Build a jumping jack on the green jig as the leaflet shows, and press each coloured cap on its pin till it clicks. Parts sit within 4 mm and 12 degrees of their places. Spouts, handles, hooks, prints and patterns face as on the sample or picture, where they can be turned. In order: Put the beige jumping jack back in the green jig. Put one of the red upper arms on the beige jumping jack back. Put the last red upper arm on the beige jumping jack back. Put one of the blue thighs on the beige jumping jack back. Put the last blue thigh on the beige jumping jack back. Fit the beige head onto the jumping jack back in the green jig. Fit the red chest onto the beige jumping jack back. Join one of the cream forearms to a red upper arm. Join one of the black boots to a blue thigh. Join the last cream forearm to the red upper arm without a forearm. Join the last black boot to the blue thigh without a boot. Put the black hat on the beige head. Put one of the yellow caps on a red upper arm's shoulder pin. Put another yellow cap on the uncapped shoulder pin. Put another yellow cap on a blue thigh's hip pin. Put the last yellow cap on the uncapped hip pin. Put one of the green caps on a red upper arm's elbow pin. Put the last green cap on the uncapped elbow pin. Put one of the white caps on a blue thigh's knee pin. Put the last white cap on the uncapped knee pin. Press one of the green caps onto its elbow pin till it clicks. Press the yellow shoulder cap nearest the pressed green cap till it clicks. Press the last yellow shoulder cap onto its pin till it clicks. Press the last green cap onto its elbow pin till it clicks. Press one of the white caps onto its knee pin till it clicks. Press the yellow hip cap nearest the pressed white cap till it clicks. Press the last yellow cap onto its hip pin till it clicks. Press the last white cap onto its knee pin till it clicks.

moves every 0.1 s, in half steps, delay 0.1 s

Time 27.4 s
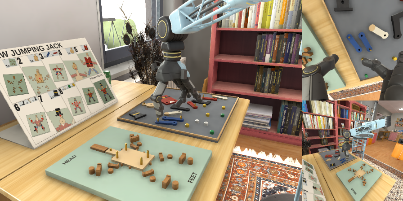C521 R519584457500600500579500561063t500447676i530625657m500534662r470623658e579477364

R545508581501516498500t500511488m500490499e469496537
R544508580501516498500t500511485m500495500e469498537
R544508580501516498500t500510488m500495500e468496541
R544510580500516500500t500509493m500496500e467500543
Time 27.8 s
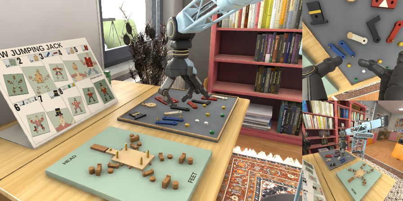C521 R528585473500600500586500552040t500462662i530625657m500525660r470623658e573478372

R544510580500516500500t500507498e466498547
R542512579501516498500t500506500e466502547
R540512575501516498500t500505501e468502548
R539514572500516500500t500506500e469504547
